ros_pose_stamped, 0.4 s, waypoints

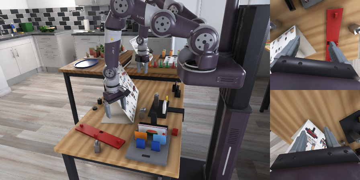R 407 -276 181, 0 1 -100, -92 40 0, 52. L 431 205 131, -3 -5 -100, 53 84 -5, 86. Base. Camera 124 898 607, 26 -86 -43, -96 -27 -3
right_pose: {position: {x: 0.4074, y: -0.2760, z: 0.1812}, orientation: {x: -0.546, y: 0.838, z: 0.003, w: 0.004}}
right_gripper: {position: 0.0522}
left_pose: {position: {x: 0.4314, y: 0.2051, z: 0.1306}, orientation: {x: -0.278, y: -0.960, z: 0.026, w: 0.006}}
left_gripper: {position: 0.0862}
base: {forward: 0.0000, left: 0.0000, turn_left: 0.000}

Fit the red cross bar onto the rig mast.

right_pose: {position: {x: 0.4078, y: -0.2757, z: 0.1811}, orientation: {x: -0.546, y: 0.838, z: 0.003, w: 0.003}}
left_pose: {position: {x: 0.5158, y: 0.2571, z: 0.0808}, orientation: {x: -0.148, y: -0.989, z: 0.001, w: -0.004}}
